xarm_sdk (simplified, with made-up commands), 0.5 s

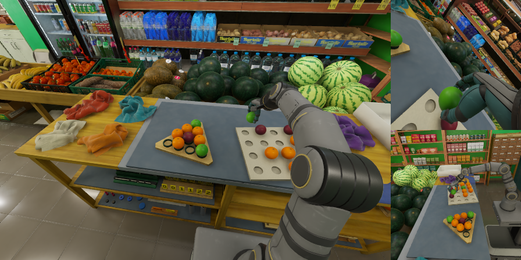R 594 -11 148, 5 1 -100, 98 21 5, 48, tips 13 9 105, 18 69 105, 3 69 105. Base. Camera 21 170 577, 72 10 -69, 14 -99 0
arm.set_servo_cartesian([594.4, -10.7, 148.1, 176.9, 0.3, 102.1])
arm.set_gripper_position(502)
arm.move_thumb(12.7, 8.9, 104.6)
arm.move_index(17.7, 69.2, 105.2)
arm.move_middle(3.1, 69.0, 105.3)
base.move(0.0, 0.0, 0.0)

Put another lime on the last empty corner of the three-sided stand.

arm.set_servo_cartesian([551.7, 132.3, 164.3, 177.2, 0.1, 108.1])
arm.set_gripper_position(348)
arm.move_thumb(13.1, 19.6, 103.6)
arm.move_index(17.0, 63.3, 105.3)
arm.move_middle(3.3, 65.8, 104.5)
base.move(-0.1, -0.1, 0.0)
